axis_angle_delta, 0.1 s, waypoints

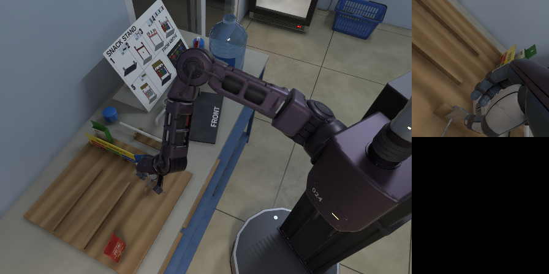R 455 -383 103, 2 -3 -100, 57 -82 4, 18, tips 12 24 104, 20 55 105, 5 55 105, -8 34 56, -18 32 50. Base. Camera 504 85 962, -28 -50 -82, -87 49 0

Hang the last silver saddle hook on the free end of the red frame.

position: 0.2 0.0 -2.0; rotation: 0.83 0.23 -0.51 0.4; thumb: 0.0 -0.1 0.0; index: 0.1 0.0 0.0; ring: 0.0 0.0 0.0; little: 0.0 0.0 0.0
base: 0.0 0.0 0.0
